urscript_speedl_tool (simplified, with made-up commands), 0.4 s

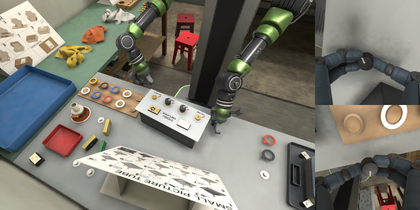R -102 644 600, -4 100 3, -85 -5 53, 15, tips 0 -16 127, 12 17 131, -12 17 131. L 244 698 382, 1 100 5, -16 5 -99, 15, tips 0 15 128, 12 -16 130, -12 -18 131. Base. Camera 703, -3 81 58, 100 4 0

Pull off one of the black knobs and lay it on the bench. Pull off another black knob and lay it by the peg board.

right: speedl(in_tool([-0.002, -0.001, 0.100, 0.00, 0.00, 0.00]), a=5)
right: rq_move(254)
right: set_thumb([0.000, 0.000, 0.000])
right: set_index([0.000, 0.000, 0.000])
right: set_middle([0.000, 0.000, 0.000])
left: speedl(in_tool([0.000, 0.000, 0.000, 0.00, 0.00, 0.00]), a=5)
left: rq_move(254)
left: set_thumb([0.000, 0.001, 0.003])
left: set_index([0.000, 0.000, -0.003])
left: set_middle([0.000, 0.002, -0.003])
set_base([0.000, 0.000, 0.000])
